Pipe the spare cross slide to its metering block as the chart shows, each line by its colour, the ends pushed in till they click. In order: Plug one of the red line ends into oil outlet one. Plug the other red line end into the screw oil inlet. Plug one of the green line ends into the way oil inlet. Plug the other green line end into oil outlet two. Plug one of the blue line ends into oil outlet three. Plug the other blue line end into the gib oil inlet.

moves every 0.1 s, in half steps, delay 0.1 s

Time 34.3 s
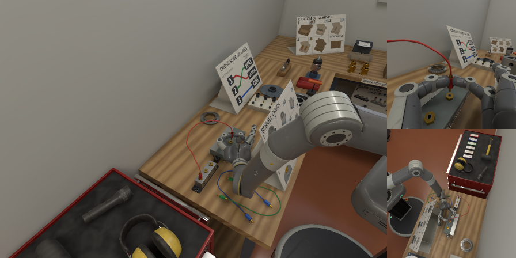C541 R538670435497502600600499503005t500484658i530599675m500512661r470599675e572577345

Rt500521485i500498501m500466471r500498501
hold
R500508500502498501500
R500514500503498503500
R500514500504500501500i500498501r500499500
R500510500
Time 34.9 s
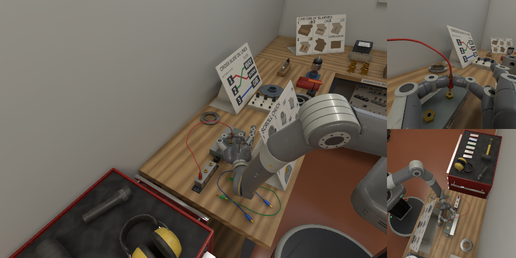C541 R538672435497501600600500503005t500484658i530596676m500512661r470596676e571580345

R500508500
R500506500
R500506500
R502504501
R502504501
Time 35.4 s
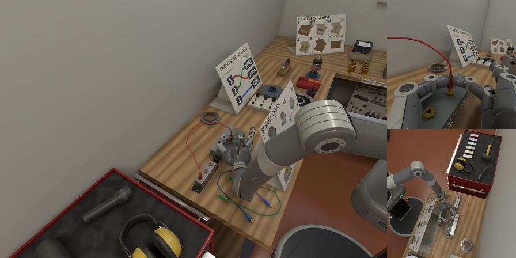C541 R538674435497500600600500503005t500484658i530595677m500512661r470595676e570582344

hold
R500502500
hold
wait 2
R501506498
R501512498
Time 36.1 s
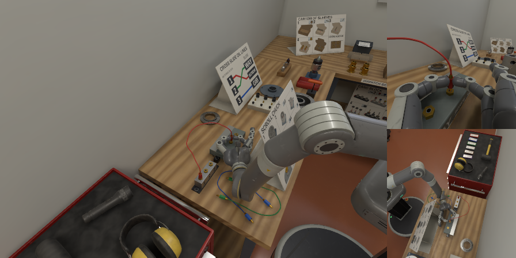C541 R538674435497500600600500503005t500484658i530595677m500512661r470595676e570583344

R500514500
R500518500
R500518500
R501520498
Rt500522485m500466473
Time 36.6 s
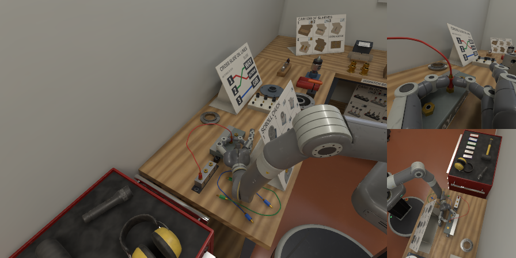C541 R538676435497499600600500503005t500484658i530595677m500512660r470595676e569585344

R500516500497500500500
R501510498
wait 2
R501508498t500512493m500481488
Rt500499500m500499500
Rt500498500m500501500
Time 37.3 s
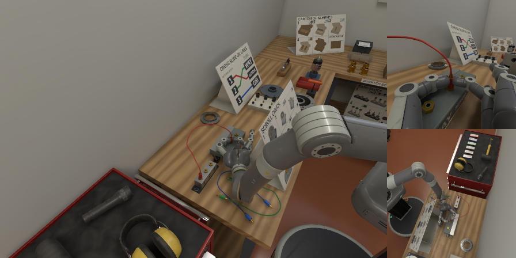C541 R538677435497500600600500503005t500484658i530594677m500512661r470595676e569586344

R500506500t500499500
R498494499t500499500m500502500
R498480493t500497500m500503500
R493464484499500502500t500490499i500514493m500512499r500513493
R485450475495498503500t500492499i500519489r500520489
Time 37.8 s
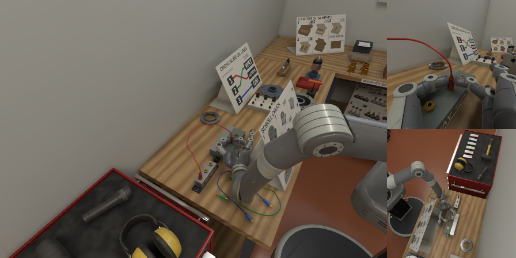C541 R537676434497500600600500503011t500481658i530595676m500515661r470595676e569585343

R473440463487498510500t500494500i500522486m500507500e533422501
R465436454476498517500t500498500i500515489m500502500r500514490
R455448445463502527500i500512491r500511491
R448464437452506533500i500507494r500509493
R452484435445512533500i500504496r500506495
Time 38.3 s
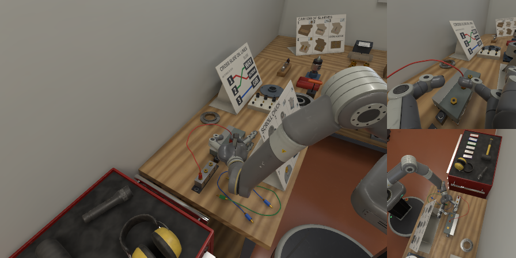C541 R528661421494523597598518501027t500474658i530622660m500524660r470620660e579563344

R461500440440518529500i500502498
R474522456437522526500r500501499
R484540472436526528500
R501542477439534530500
R513534475443540529500
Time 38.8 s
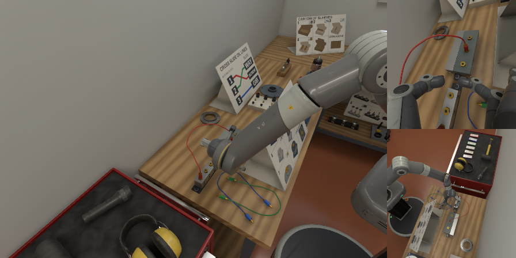C541 R520667408499570571586537465027t500474658i530625657m500524660r470624657e590549354

R521530471447546527500
R527530470449552525500
R528528472451556519500
R528526472453556513500e523500567
R526524475460550508500e523510583
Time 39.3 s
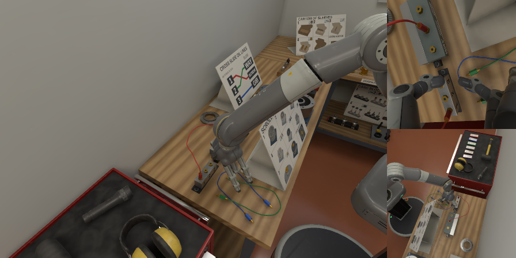C541 R526674398503595531549526417027t500474658i530625657m500524660r470624657e598545368

R522522479465542505500e525520595
R522522479466540501500e529532604
R524520481468542498500e529542606
R522520482471540494500e528546598
R518516484474534494500e526546586
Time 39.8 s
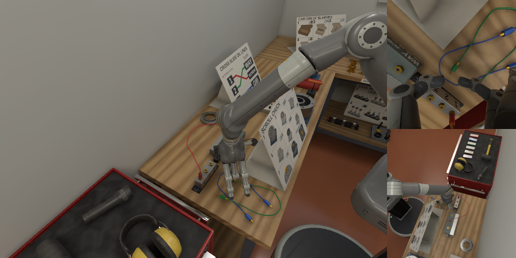C541 R531679391506600499510498401027t500474658i530625657m500524660r470624657e605550392

R514514486480526496500e522540565
R509510492487518497500e516530544
R507504495493510496500
hold
hold
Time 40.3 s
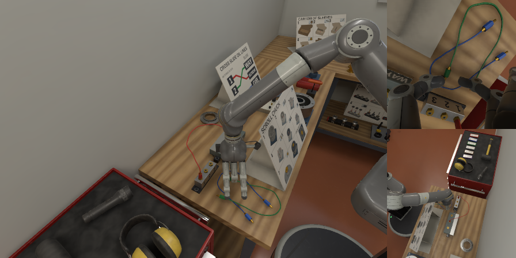C541 R534682388507599484491485402027t500474658i530625657m500524660r470624657e610558407

R500502500
hold
hold
hold
hold
R503514500e501516514
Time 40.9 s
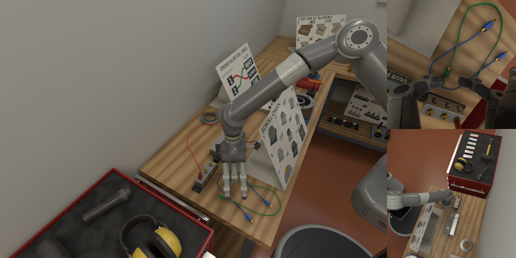C541 R534682388507598484491485402027t500474658i530625657m500524660r470624657e610559407

R503526500e503530528
R504532501e503534531
R503532500e501534527
R504530498e499532523
R503526500e500526518
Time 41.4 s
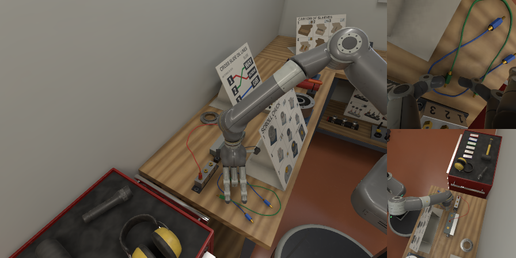C541 R534689388508598484491485402027t500474658i530625657m500524660r470624657e610566413

R500518500e501520514
R500512500e501516511
R500506500
R500504500
hold
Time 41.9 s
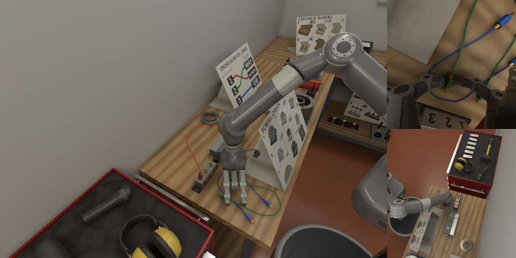C541 R535693388507599485491485401027t500474658i530625657m500524660r470624657e610571416

R500504500
hold
Rt500504501m500496500
Rt500505501m500495500
Rt500505500m500495500
Rm500495500
Rt500504500m500495500
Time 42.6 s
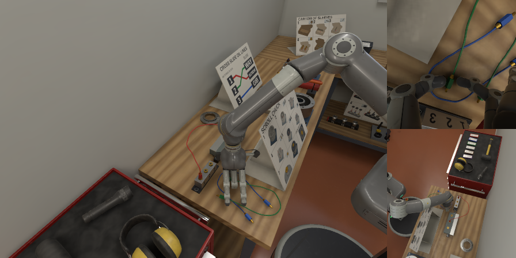C541 R535693388507599485491486401020t500477658i530625657m500520660r470624657e610571416

Rm500495500
Rt500504500m500495500
Rt500505500m500495500
Rm500495500
Rt500502498i500499501m500497498r500499501
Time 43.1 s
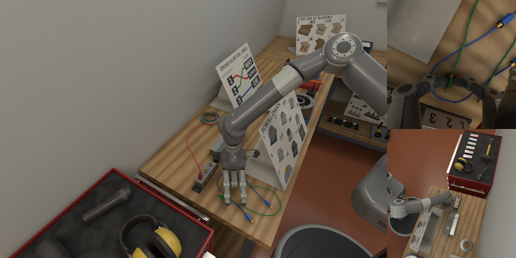C541 R535693388507599485491486401011t500480659i530625657m500514661r470624657e610571416

Rt500504497i500495504m500494496r500495504
R500498497i500493506r500493505
R500490497i500492506m500494497r500493506
R501482498t500504499i500493506m500494498r500495504
R502476501i500492506m500493497r500494504
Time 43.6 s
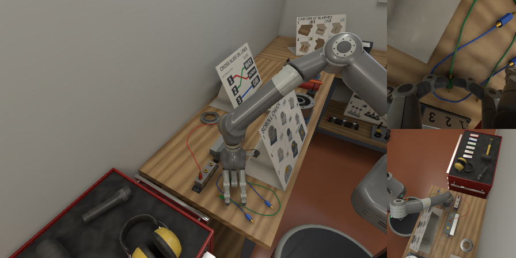C541 R534692388507599485491485401007t500481657i530618662m500512660r470618662e611571416

R502472501t500505498i500492505r500492505e514498509
R500474500i500493505m500492496r500492505e517508517
R500484500t500506497i500492505m500491495r500494504e510506510
Ri500492505m500490495r500494504
Rr500493504
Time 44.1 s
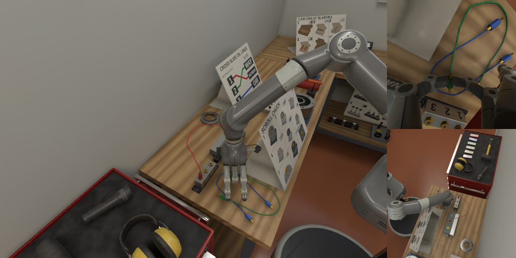C541 R535686388507598484491485402006t500482658i530608670m500511660r470608669e614570418

Rt500506497i500494503r500493504
R499498502500498500500t500508496i500497501m500488493r500494504
R489488501506492499500i500502499m500487493r500501500
R476476501514482499500i500507496m500486492r500505497
R459460503525468495500t500509495i500508495m500486491r500507496
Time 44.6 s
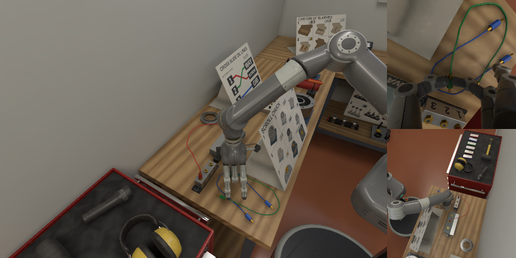C541 R534685388508599486494486401006t500482658i530600674m500511660r470601674e613569417

R448446504536456488500i500506496m500485491r500506496
R447444505546450478500t500510494m500484490r500504498
R455454507552450470500i500502499e412504400
R471468513557454464500t500511494m500483489e413520398
R484482520560460461500e418530397
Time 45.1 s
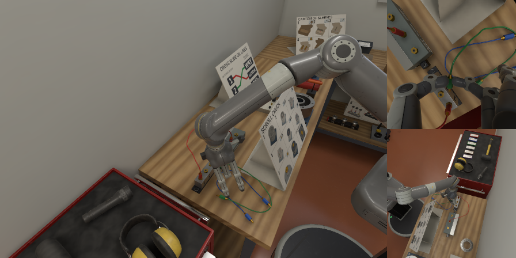C541 R522672390521594526534517408006t500482658i530608669m500511660r470609669e594567397

R493490525562462455500t500512493m500482488e426542398
R502496530565462452500e434554407
R507498539563458451500i500498501m500480487r500499501e448554424
R511498550557454449500e464548450
R512496564550448451500t500513492m500479486r500498501e484530487
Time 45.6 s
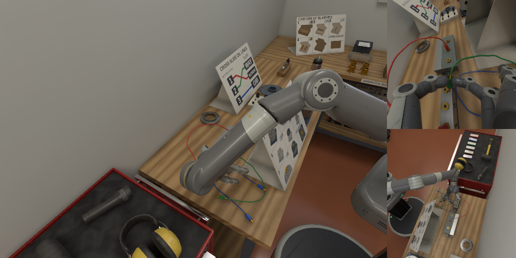C541 R520668400532551580576536446006t500482658i530609669m500511660r470609669e576578373

R512494571541444453500t500514492i500498501m500478485r500499500e503512525
R517494571533442460500e520494555
R523500563528444469500t500515491i500498501m500477484r500498501e528488564
R530510548522450479500
R535518533519458487500i500498501m500476483r500497502
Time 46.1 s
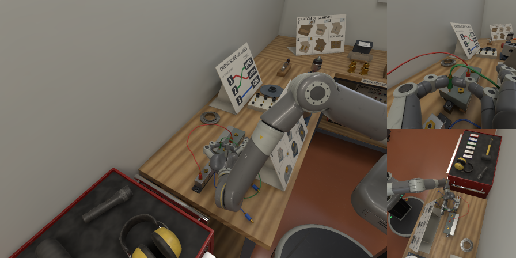C541 R524666418495510599599510504006t500482658i530606670m500511660r470607670e578580381

R529518521515472491500t500517490i500498501m500474482
R521514512509482495500
R511508506t500518489i500498501m500473481r500498501
hold
Rt500519488i500498502m500471479r500498501
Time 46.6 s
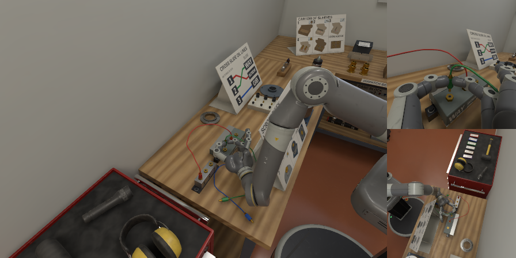C541 R529670423471500596596500529005t500483658i530604671m500511661r470604672e580580386

hold
Ri500498502m500470478r500498501
R500500500502500501500t500520487i500497501m500469477r500497501
Re501504506
R500500500500500500500i500498501m500468476r500498501
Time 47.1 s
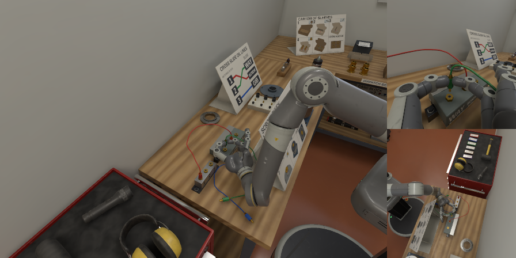C541 R529670423471500596596500529005t500483658i530601674m500511661r470601673e580580386

Rt500521486m500467475r500499501
hold
Rt500522485i500498501m500466473r500498501
R500498500
R501496498t500523484i500497501m500465472r500497501
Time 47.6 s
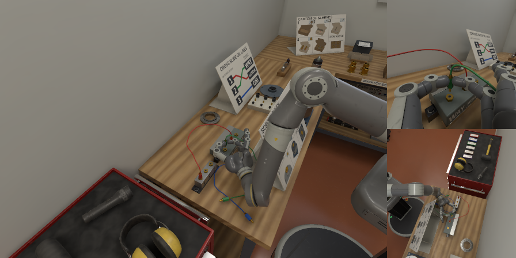C541 R529670423472500596596500528005t500483658i530599675m500511661r470599674e580581387

hold
Ri500498501m500464471r500498501
hold
hold
R500500500
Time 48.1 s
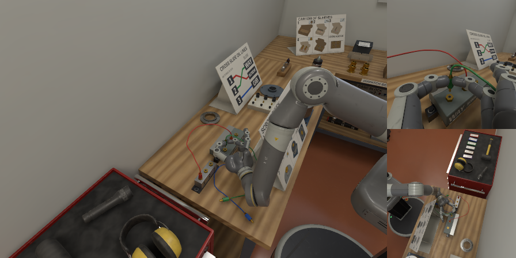C541 R530669423471500596596500529005t500483659i530596676m500511661r470596676e580580386

hold
hold
hold
hold
hold
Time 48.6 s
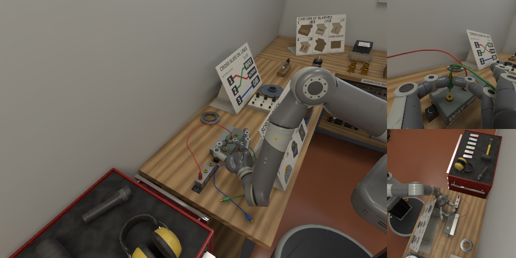C541 R529669423471500596596500529005t500483659i530595676m500511661r470595676e580580386

hold
hold
hold
hold
hold
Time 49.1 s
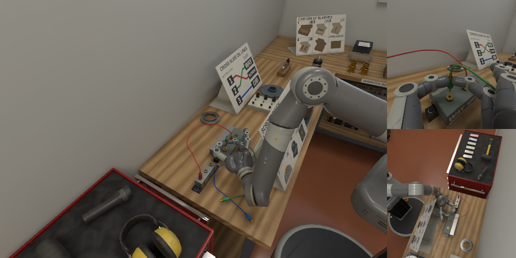C541 R529669423471500596596500529005t500483659i530595676m500511661r470595676e580580386

hold
hold
hold
hold
hold
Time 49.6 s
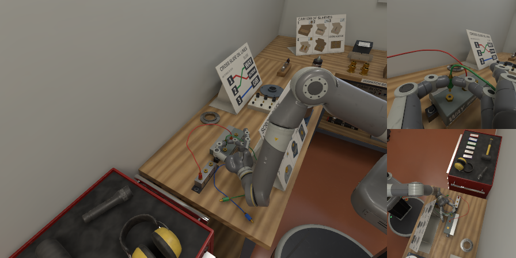C541 R529669423471500596596500529005t500483659i530595676m500511661r470595676e580580386

hold
hold
hold
hold
hold
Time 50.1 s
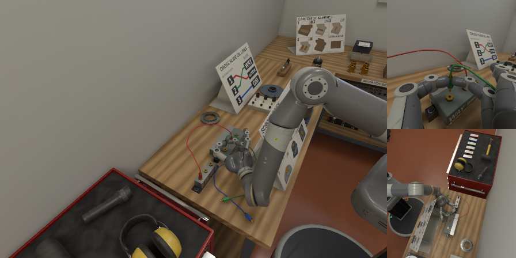C541 R529669423471500596596500529005t500483659i530595676m500511661r470595676e580580386

hold
hold
hold
hold
hold
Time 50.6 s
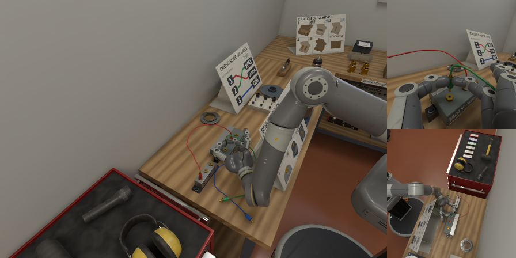C541 R529669423471500596596500529005t500483659i530595676m500511661r470595676e580580386

hold
hold
hold
hold
hold
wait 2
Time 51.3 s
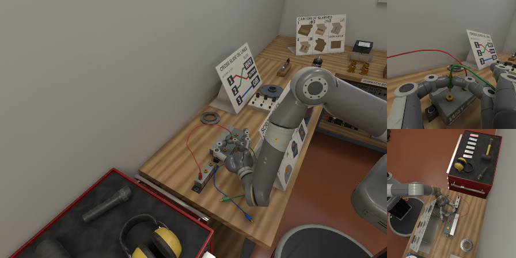C541 R529669423471500596596500529005t500483659i530595676m500511661r470595676e580580386

hold
hold
hold
hold
hold
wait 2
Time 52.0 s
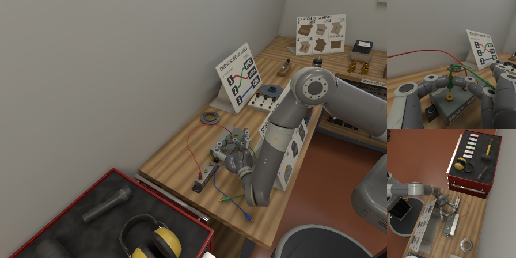C541 R529669423471500596596500529005t500483659i530595676m500511661r470595676e580580386

hold
hold
hold
hold
hold
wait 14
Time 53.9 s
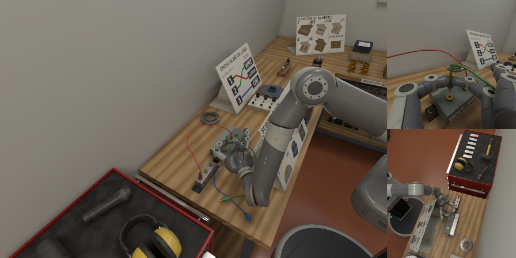C541 R529669423471500596596500529005t500483659i530595676m500511661r470595676e580580386

hold
R500510500
R501518498503500500500
R500516500
R500510500
R500508500
R500506500
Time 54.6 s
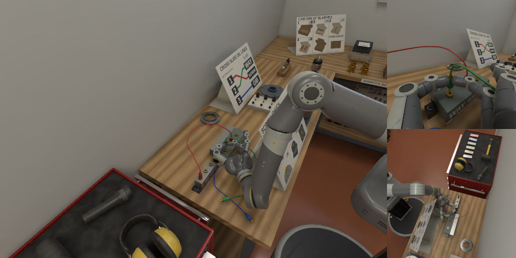C541 R530673423472499596596500528005t500483659i530595676m500511661r470595676e578584385

R500504500
R500504500
R500504500
hold
R500502500
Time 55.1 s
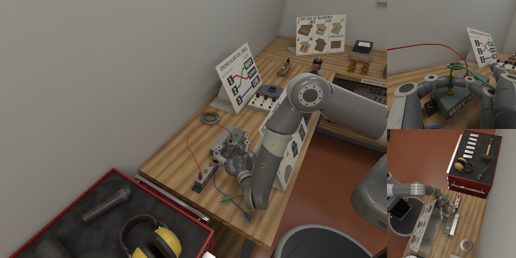C541 R529674423472499596596500528005t500483658i530595676m500511661r470595676e578585385

hold
hold
hold
hold
hold
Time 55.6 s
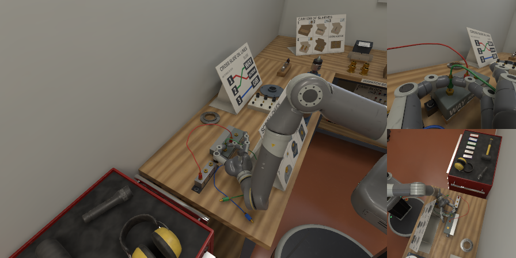C541 R529674423471499596596500529005t500483658i530595676m500511661r470595676e578585385

hold
hold
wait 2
R500506500
R500510500
R500514500
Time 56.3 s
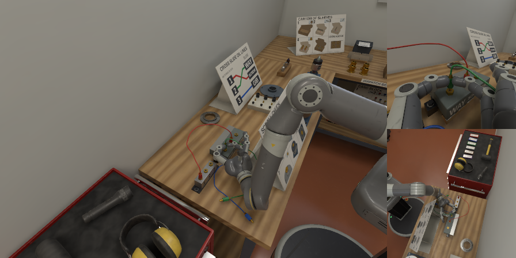C541 R529675423471499596596500529005t500483658i530595676m500511661r470595676e578585385

R502518501
R502516501e498516506
R500518500
R502518501
hold
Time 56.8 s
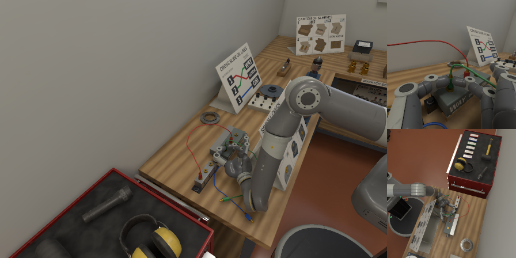C541 R529677423471499596596500529005t500484658i530595676m500511661r470595676e577588385

hold
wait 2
Rt500518488i500499500m500471479
R500508500t500507496m500489494
Rt500499500i500501500m500500501
R500506500i500501500m500501500
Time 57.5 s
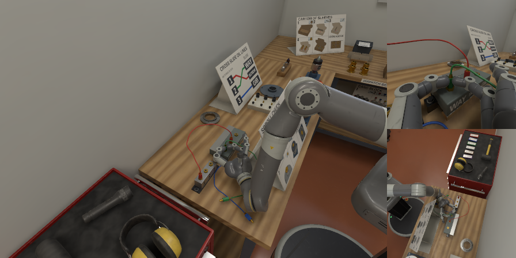C541 R529677423471499596596500529005t500483659i530594676m500511662r470595676e577588385

R497498497t500498500m500501500
R495486491t500497500m500503500
R488470477501500498500t500492500i500507497m500509499r500507497
R480458461498498496500t500491499i500517490m500512497r500516491
R479460434490494497500t500494499i500517490m500510496r500517490e510458488
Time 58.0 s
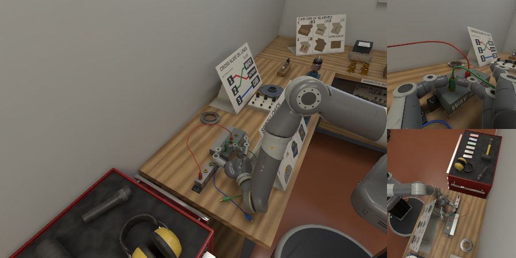C541 R528675420471499596596499529015t500480659i530597676m500518663r470597675e577586383

R480466414481490495500i500515490m500504499r500516490e515456494
R482476402475484493500i500514490m500499500r500514490e520454501
R485486395469476490500i500510492r500511491e525458513
R492490398467468486500i500507494r500507494e537460533
R497488405470460483500e548462552
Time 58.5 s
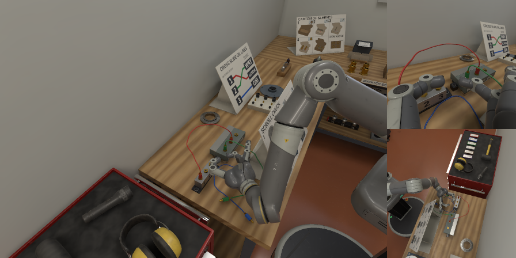C541 R523667396460519590591500541028t500474657i530621660m500524660r470620661e581573382

R506492423475452477500i500502498r500502498e558468568
R512498440482448472500e568474581
R517508457487446471500e573486585
R520520470492446472500e575492582
R522530476493448474500e576498575
